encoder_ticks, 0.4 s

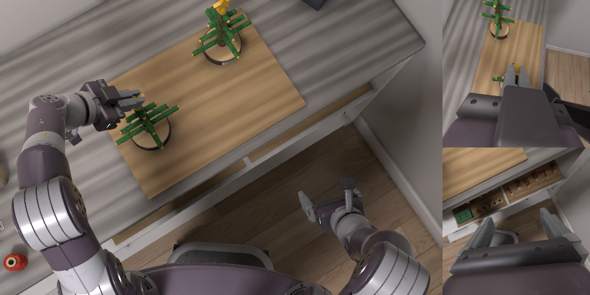R joints 30 -10 46 135 119 32 12, 332 -228 971, 56 21 -80, 35 -94 0, 94. L joints 25 18 13 106 -118 -53 58, 491 213 1090, 42 -58 -70, -81 -59 1, 10. Torso joints 726. Base. Camera 148 8 2163, 22 1 -97, 7 -100 1
2391,1936,2573,3587,3406,2409,2186,94,2327,2248,2200,3249,701,1443,2710,10,726,0,0,2048

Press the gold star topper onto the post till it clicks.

2391,1935,2574,3586,3407,2409,2186,94,2327,2239,2203,3260,704,1446,2705,0,726,0,0,2048
